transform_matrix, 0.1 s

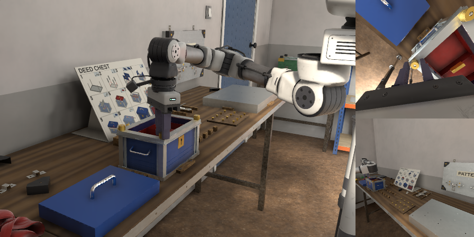R 608 199 143, 1 0 -100, 83 -56 1, 29. Base. Camera 166 966 445, 44 -85 -28, -89 -46 2
matrix: 0.563 0.826 0.008 0.608 0.826 -0.563 0.002 0.199 0.007 0.005 -1.000 0.143; gripper: 0.029
base: 0.000 0.000 0.000

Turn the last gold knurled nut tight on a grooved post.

matrix: 0.563 0.826 0.011 0.607 0.826 -0.563 0.001 0.199 0.007 0.008 -1.000 0.143; gripper: 0.000
